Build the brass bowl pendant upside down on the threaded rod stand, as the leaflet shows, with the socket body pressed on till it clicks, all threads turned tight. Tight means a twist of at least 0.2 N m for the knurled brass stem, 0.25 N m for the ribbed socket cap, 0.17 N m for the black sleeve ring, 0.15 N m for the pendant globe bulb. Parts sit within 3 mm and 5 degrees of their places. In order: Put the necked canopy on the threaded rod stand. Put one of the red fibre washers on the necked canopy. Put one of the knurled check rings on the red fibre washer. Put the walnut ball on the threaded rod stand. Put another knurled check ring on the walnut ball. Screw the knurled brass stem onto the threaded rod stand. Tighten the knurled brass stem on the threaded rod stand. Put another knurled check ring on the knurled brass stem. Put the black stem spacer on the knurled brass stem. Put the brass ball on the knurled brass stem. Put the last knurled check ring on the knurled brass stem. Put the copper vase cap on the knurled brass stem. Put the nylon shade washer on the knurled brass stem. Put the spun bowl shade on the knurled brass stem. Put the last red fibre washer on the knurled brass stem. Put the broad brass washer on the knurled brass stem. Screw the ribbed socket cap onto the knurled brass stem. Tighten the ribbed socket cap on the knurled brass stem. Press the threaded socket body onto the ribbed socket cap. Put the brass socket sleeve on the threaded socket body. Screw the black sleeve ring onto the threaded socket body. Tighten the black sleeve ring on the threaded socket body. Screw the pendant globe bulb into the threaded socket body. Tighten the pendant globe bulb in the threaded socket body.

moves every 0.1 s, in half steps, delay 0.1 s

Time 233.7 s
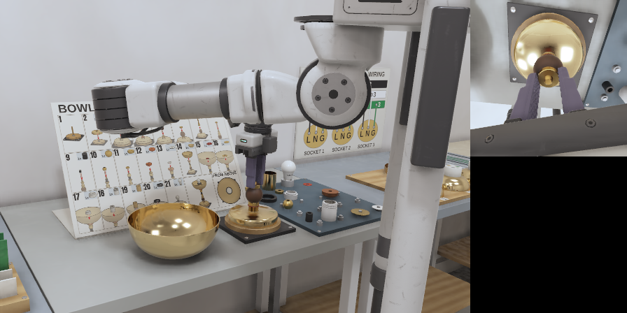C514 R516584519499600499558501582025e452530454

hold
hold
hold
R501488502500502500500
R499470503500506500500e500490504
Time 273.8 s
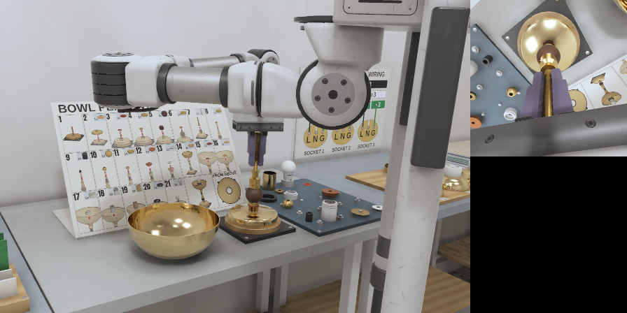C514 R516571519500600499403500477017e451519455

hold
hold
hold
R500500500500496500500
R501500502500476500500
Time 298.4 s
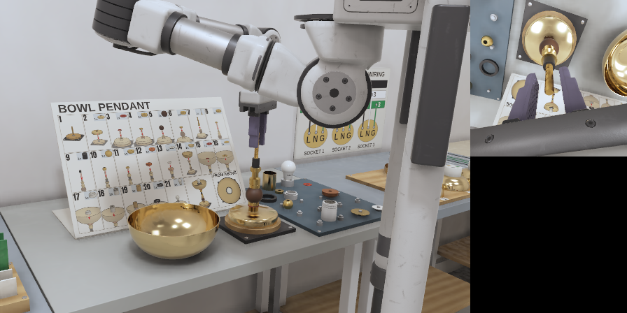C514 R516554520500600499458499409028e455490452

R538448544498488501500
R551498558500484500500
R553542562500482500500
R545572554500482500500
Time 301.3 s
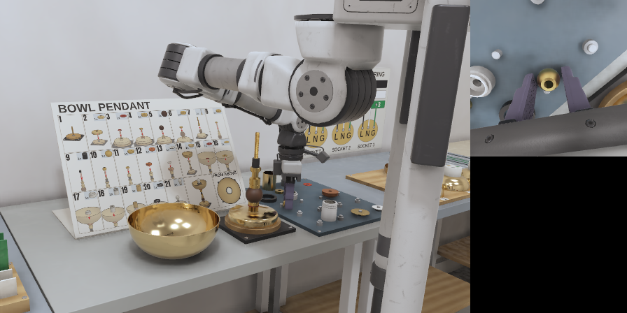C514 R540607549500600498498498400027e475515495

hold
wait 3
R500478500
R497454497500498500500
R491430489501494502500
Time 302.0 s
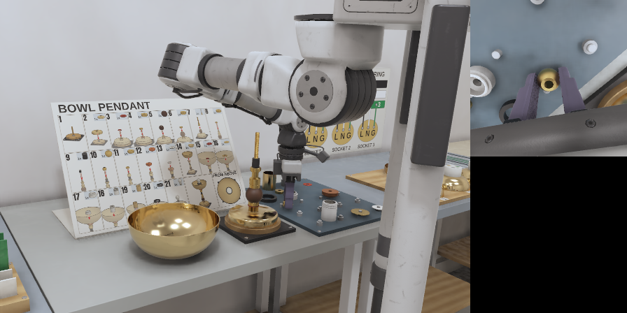C514 R540605549500600498498498400026e475514495

R482412480501488502500
R476404471498486501500
R472406467498486501500
R471406465500486500500
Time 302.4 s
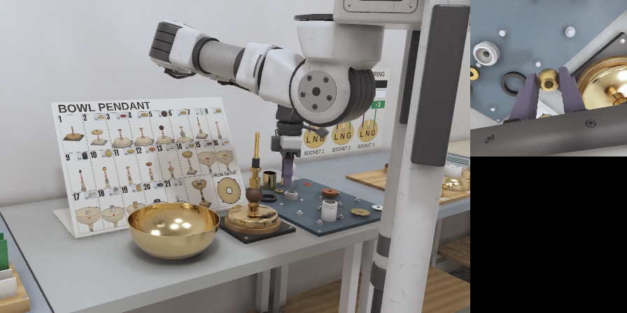C514 R537587545500600499505499400026e470503489

R470406463500486500500
R467408462498486501500
R466412460498486501500e477460440
R465414457498486501500e470490439
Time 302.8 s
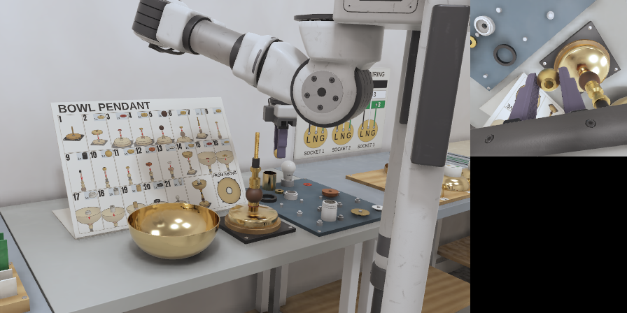C514 R529564536500600499517499401026e463489473

R460416452500486500500e470496435
R454428448500486500500e475482426
R453444445498486501500
R461476454498490501500
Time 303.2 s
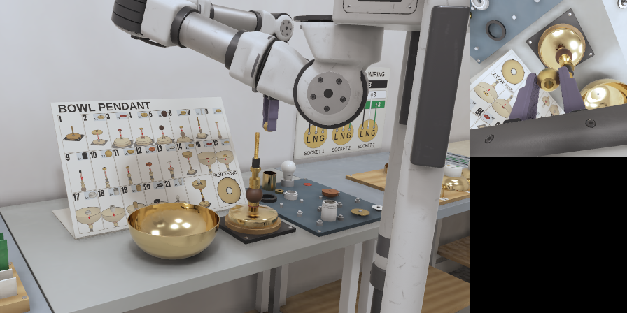C514 R522549527500600499526499403026e459487462

R473504466500492500500
R486512484
R496504495
R500500500498500501500
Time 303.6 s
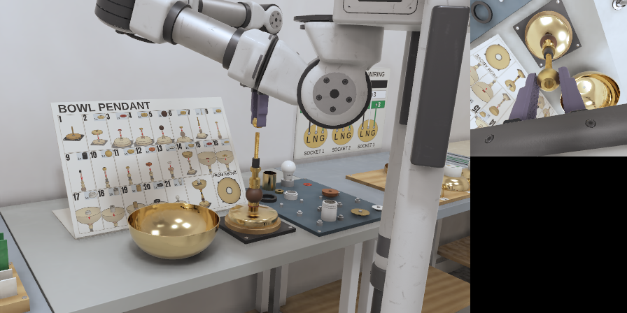C514 R516547519500600499532499405026e456486451

hold
hold
R498502501
R498504501
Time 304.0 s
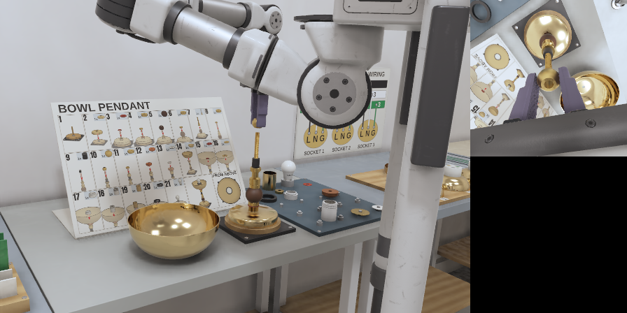C514 R516547519500600498532498405026e456486452

R500508500
R500510500
R500510500
R500510500
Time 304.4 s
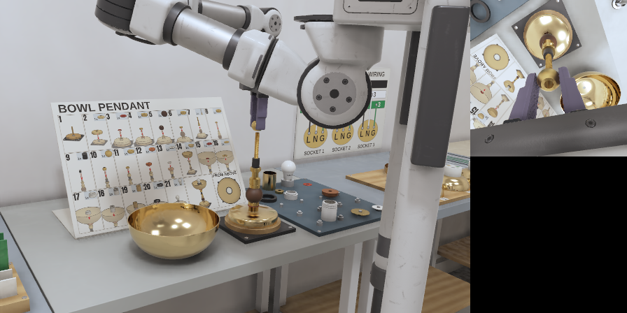C514 R516549520500600498532498405026e456487452

R500510500
R500508500
R500510500
R500510500
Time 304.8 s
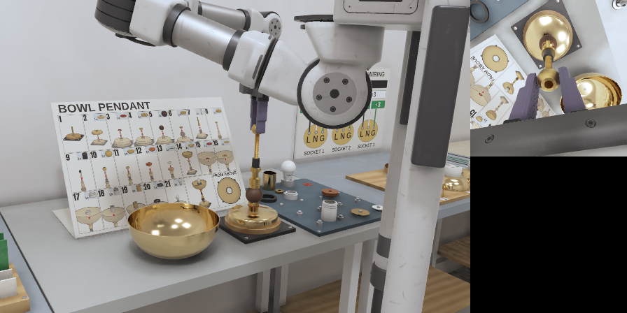C514 R516551519500600498532498405026e455488452

R500506500
hold
hold
R500518500
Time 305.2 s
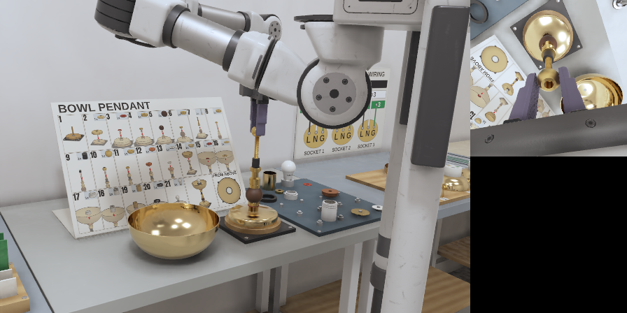C514 R516552519500600498532498405026e455488452

R500536500
R501546502
R500548500502500499512
R500542500
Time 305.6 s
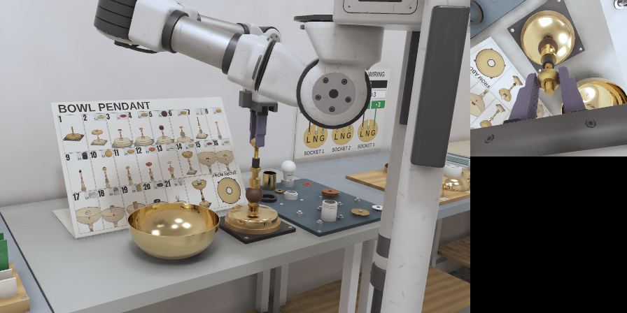C514 R516562519500600499532499405026e454492453

R500530500
R503516501
hold
R500500500
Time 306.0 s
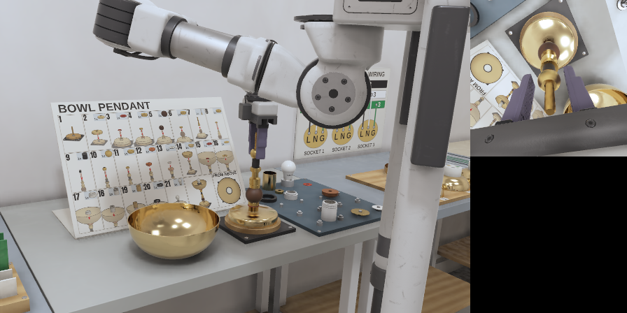C514 R516566520500600499532499405038e454494454

hold
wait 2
R500474500
R498444501
R499422503500496500500
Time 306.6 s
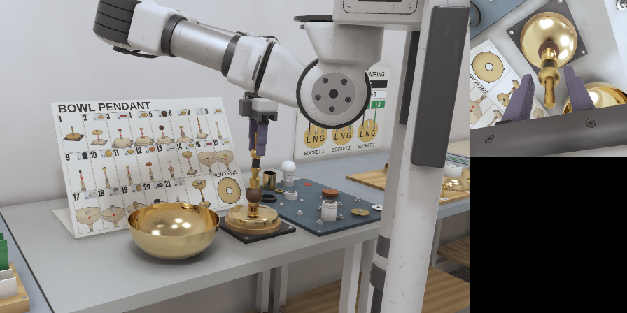C514 R516560520500600499532499405038e454492453

R502416508498492501500
R511440534498480501500e517478532
R522476562500470500500e517512565
R527510573500466500500e521524579
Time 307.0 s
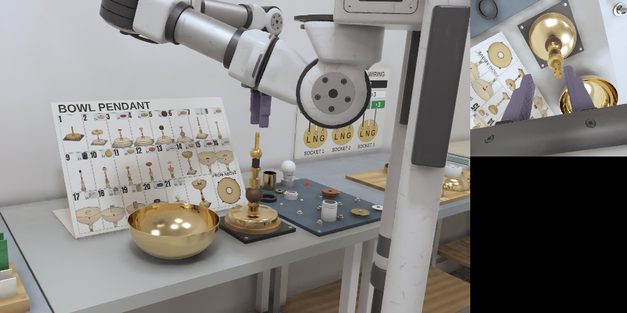C514 R518547527500600499545499411038e458488459

R527534573500464500500
R525548570500464500500
R524554566500464500500
R524556566502464499500
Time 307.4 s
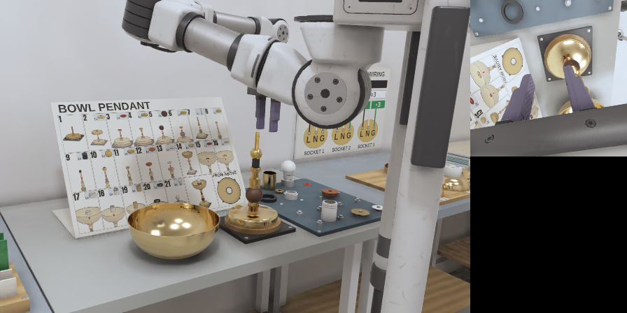C514 R523555540500600498564498423038e462491471

R524556566502464499500
R523556564501466502500
R523556564501466502500
R523556564500464500500
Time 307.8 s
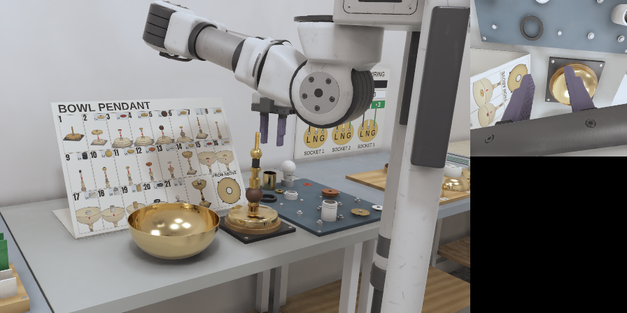C514 R528567554500600498582499443038e469496485

R522556567502464499500
R522556567503464501500
R523556564501464502500
R523556564500464500500
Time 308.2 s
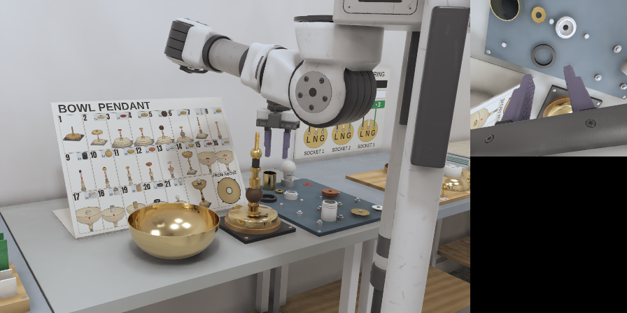C514 R534580570500600498596499470038e480505499

R522558562502466499500
R518568549503468501500
R511576533501474502500
R506568517501484502500
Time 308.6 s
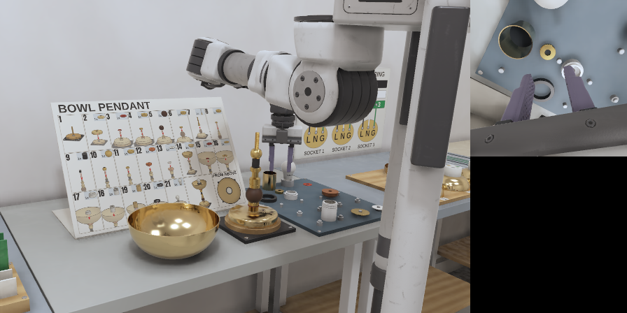C514 R537594581500600498600500493038e490514507

R503554505
R500530500502500499500
hold
hold
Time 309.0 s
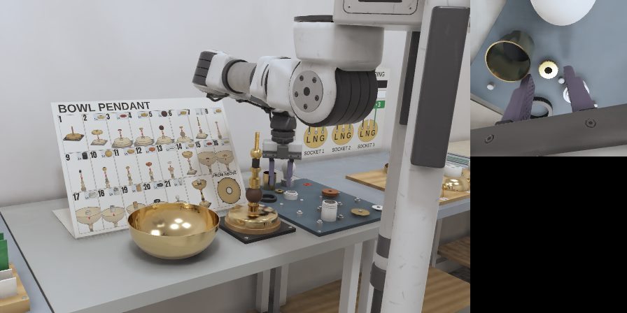C514 R538601582500600498600500496038e491518508

hold
R500512500
R500524500
R500526500
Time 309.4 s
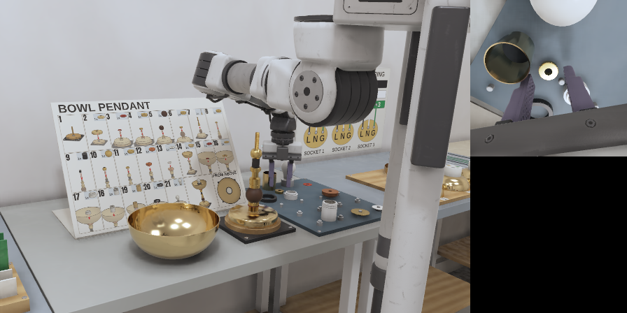C514 R538603582500600499600500496038e491518508

R501520502
R500512500
hold
hold
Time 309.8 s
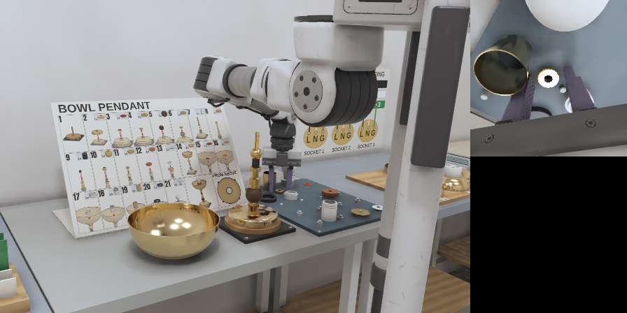C514 R538607582500600499600500496038e492521508

R500500500500500500462
hold
hold
hold
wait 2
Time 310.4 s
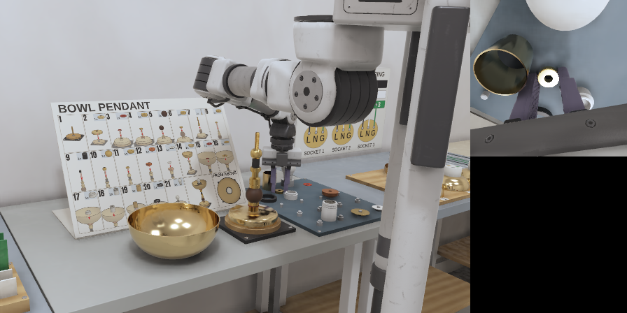C514 R538607582500600499600500496025e492521508

hold
hold
R500478500
R500450500
R497420495500502500500
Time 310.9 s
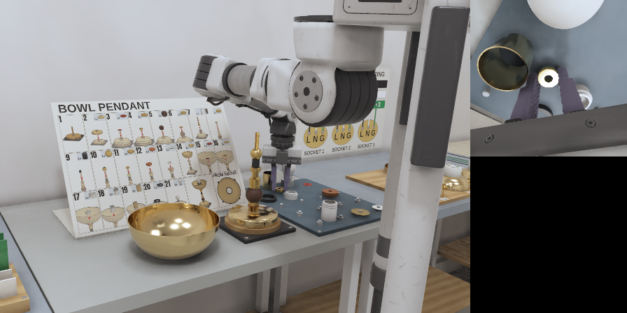C514 R538604582500600499600500496024e491520508

R492404482500506500500
R482410456500512500500
R474424428500516500500
R470434415500516500500
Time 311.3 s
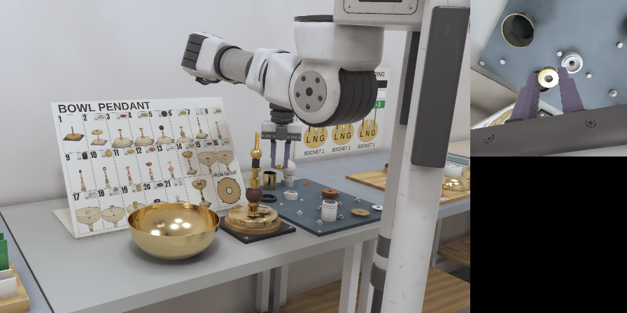C514 R535585575500600499599500489024e485509504

R469436413498516501500
R471436412498518501500
R469436413497518499500
R468438411497516499500
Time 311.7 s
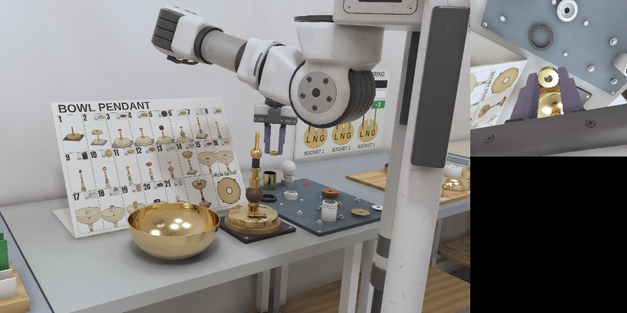C514 R528569554500600500597500475024e469495485

R468438411498516501500
R470438410500516500500
R469438413499518498500
R469438413497518499500e462498416
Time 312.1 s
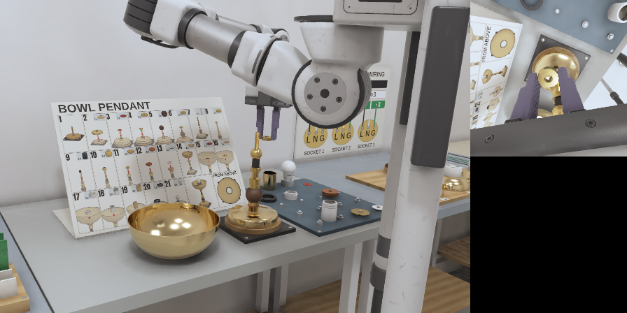C514 R522557537500600500594500465024e463489472

R471444418498516501500e463518424
R476466434498512501500e474514439
R484488455498508501500e484506457
R492498477
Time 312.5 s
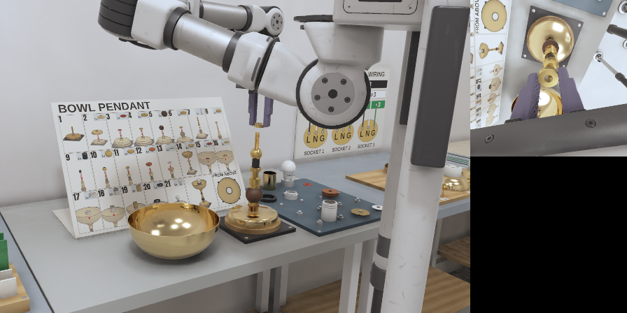C514 R517548521500600499589500455024e456489455

hold
R500500500
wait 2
R499502498499502498500
R497506499
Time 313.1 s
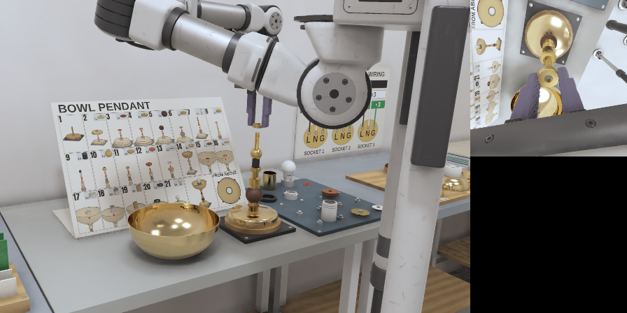C514 R516548519500600499589500454024e455490452

R498508501
R500508500
R500510500
R500510500502500499500
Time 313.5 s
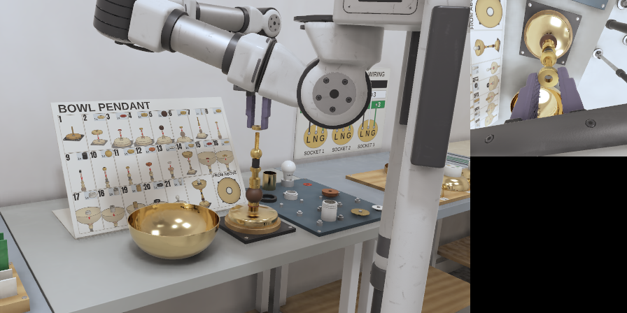C514 R516549519500600498589499454024e455491452

R500510500
R500510500
R500510500
R500510500
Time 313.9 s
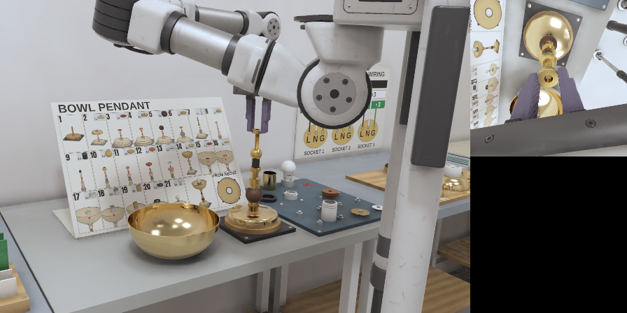C514 R516551519501600499589499454024e454492452

hold
hold
hold
R500518500
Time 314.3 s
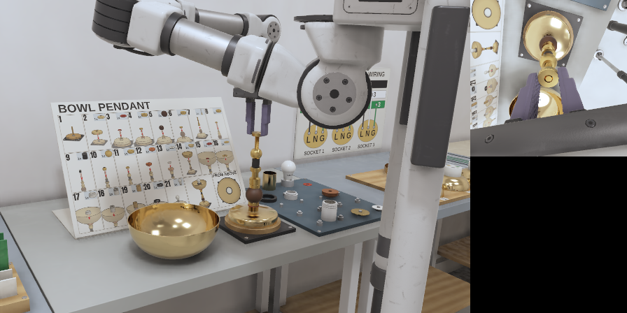C514 R516553519501600499589499454024e454492452

R500536500500500500512
R501538502
R501530502
R502516499
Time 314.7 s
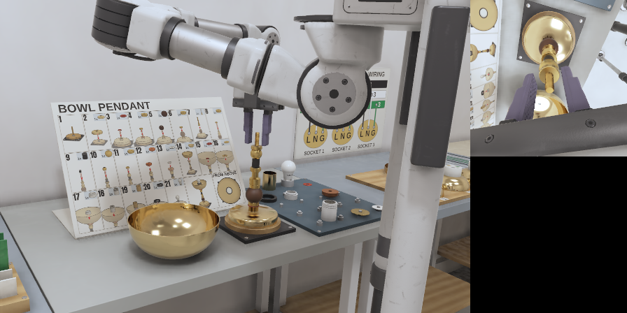C514 R516559519501600499589499454036e454495453

hold
hold
R500500500
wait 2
R500476500
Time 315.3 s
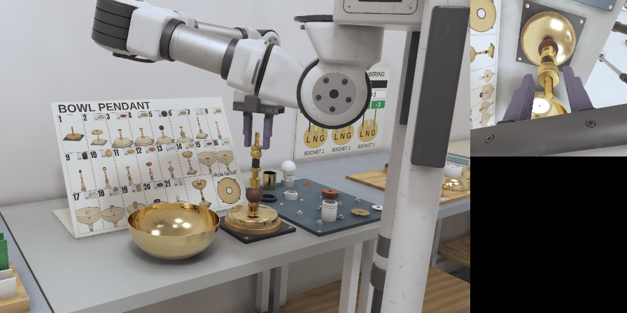C514 R516561519501600499589499454036e453495453

R501452502500500500524
R514446516500496500500
R529460531500494500500
R548498546498490501500
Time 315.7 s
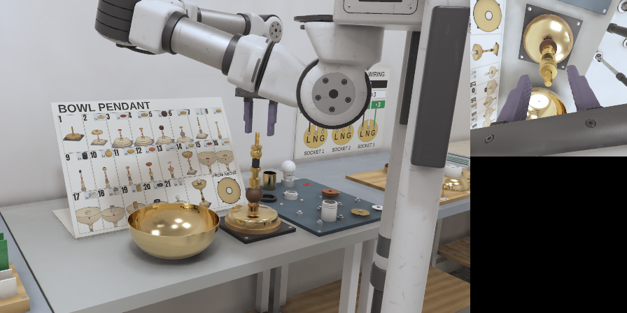C514 R518551522501600499589499455053e455492454

R559534557500488500500
R563550561500488500500
R561552562500488500500
R561552562500488500500e544530587
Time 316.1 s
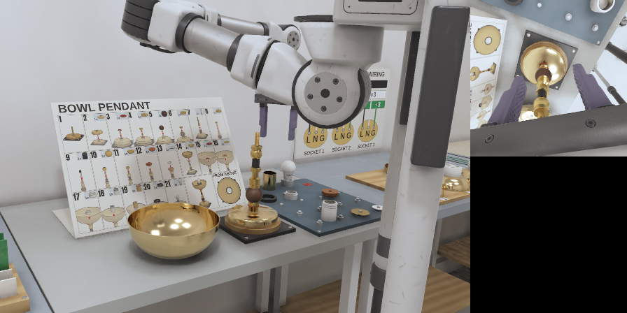C514 R530558534500600498593499463060e461491471

R564554563502488499500
R564554563502488499500
R563552561502486499500
R563552561502486499500
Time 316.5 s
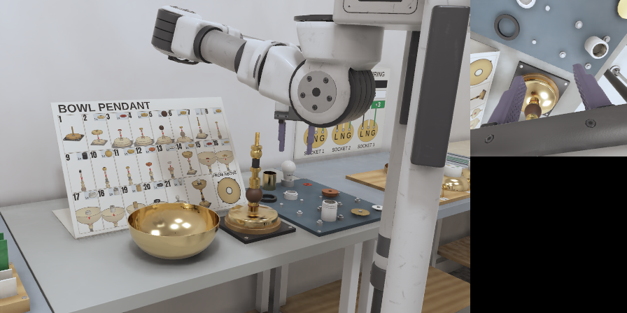C514 R544570547500600498596499472060e472497489

R561554562500488500500
R562554564500488500500
R564554563502488499500
R563554561502488499500
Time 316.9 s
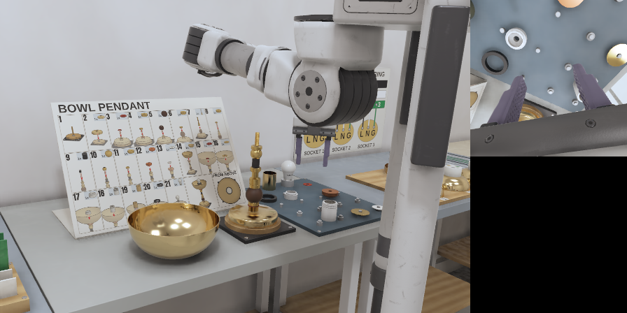C514 R558581561500600498598500481060e486505504

R561554560500488500500
R558554559500488500500
R554554555502488499500
R535552537503490501500
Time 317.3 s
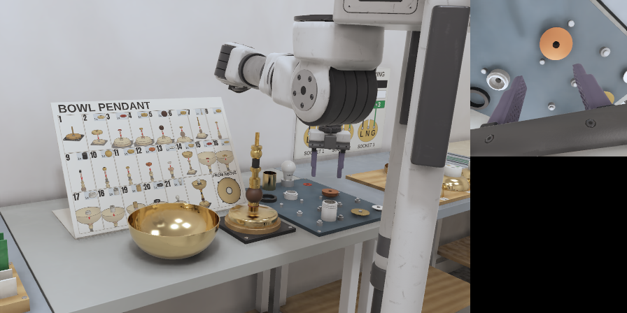C514 R571592574500600498600500490060e502513514

R516546517
R505528506502498499500
hold
hold
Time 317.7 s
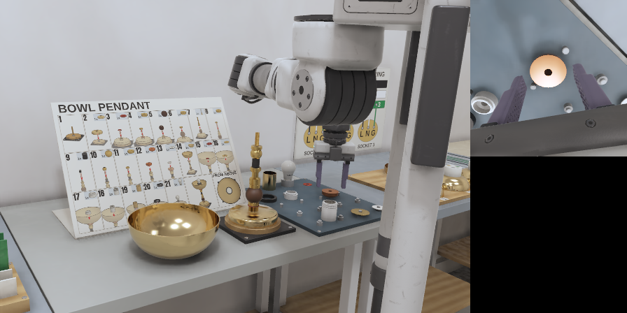C514 R574600577500600499600500494060e510519517

hold
R500512500
R500524500
R499528498
R500522500
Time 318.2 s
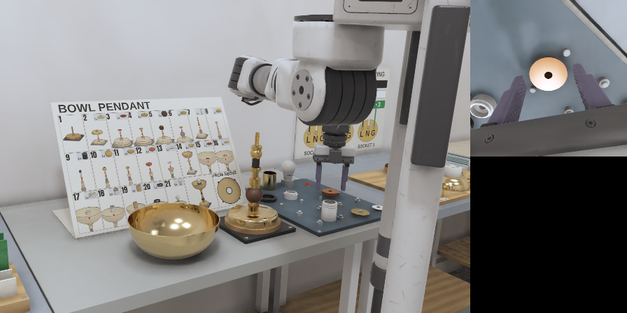C514 R574603577500600499600500494060e510521517

hold
R500504500
R498500501500498500460
R498500501500498500460
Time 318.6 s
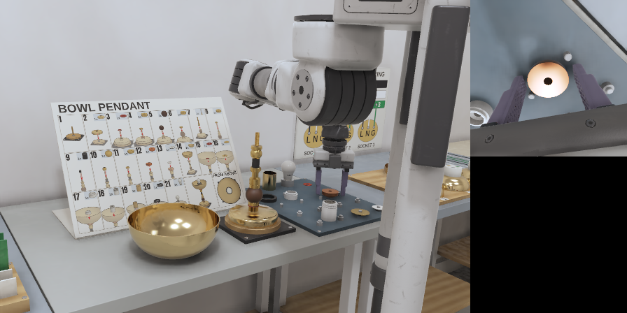C514 R574606577500600499600500494060e511522517

R500500500500500500460
hold
R500502500500500500460
R500502500500500500460
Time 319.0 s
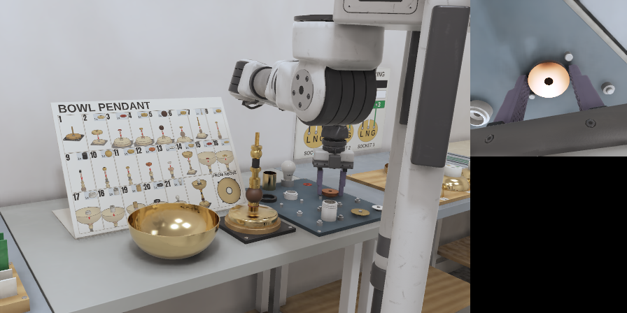C514 R574606577500600499600500494048e511522517

R500502500500500500490
R500502500500500500490
R500502500500500500490
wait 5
R499478498
R493452494500498500500
R474430477500494500500
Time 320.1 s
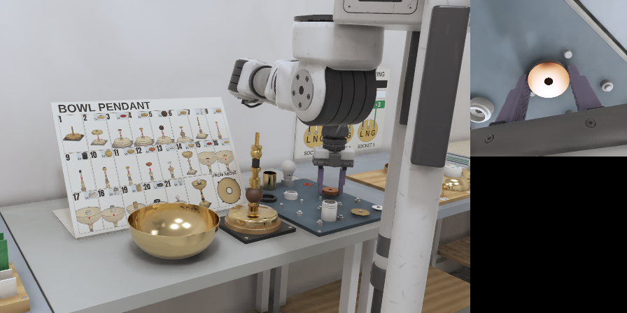C514 R574603577500600499600500494047e510522517

R456424456500492500500
R444424444500490500500
R439428438498488501500
R435432435498490501500
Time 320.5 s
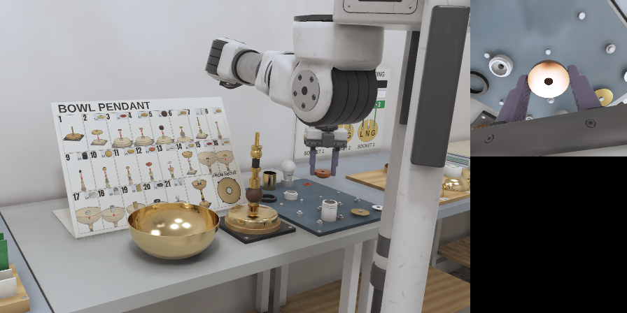C514 R564587567500600500600500501047e498511512

R436432437498490501500
R436432437498488501500
R436432437500488500500
R435434435500490500500
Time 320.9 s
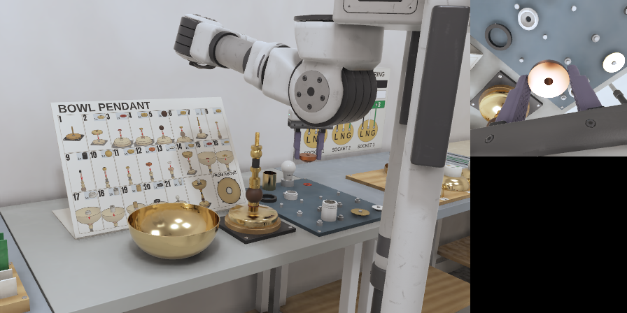C514 R549571552500600499599500511047e478498496

R433434436498490501500
R435434435498490501500
R435432435498490501500
R436432437498488501500e454474413
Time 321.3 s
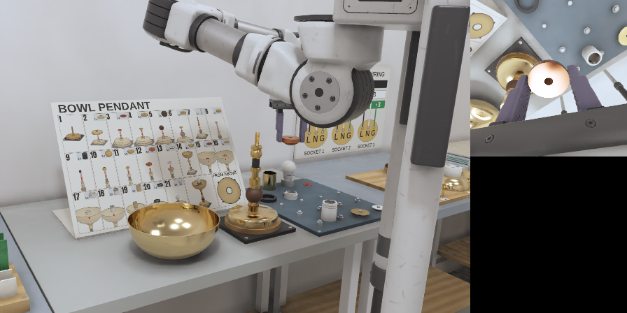C514 R536559540500600499599500517047e469491483

R436434437498488501500e451504417
R432444434500490500500e453512412
R433458436500490500500e460504408
R447484447498492501500
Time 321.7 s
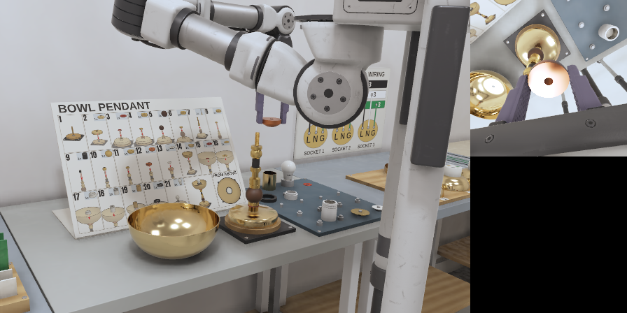C514 R522546526500600499597500525047e459489464

R465508463498494501500
R482512484
R494504496
hold
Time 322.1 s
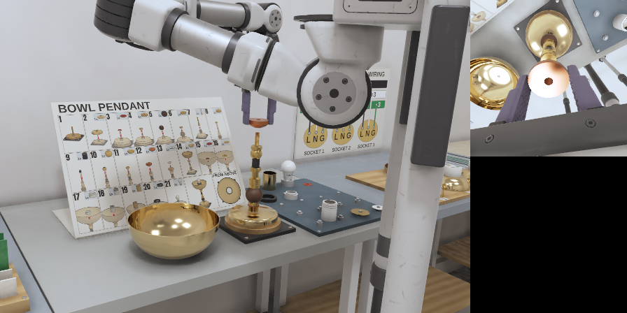C514 R516547519500600499596501528047e455490452

hold
R500500500
R500502500
R500506500
R500508500
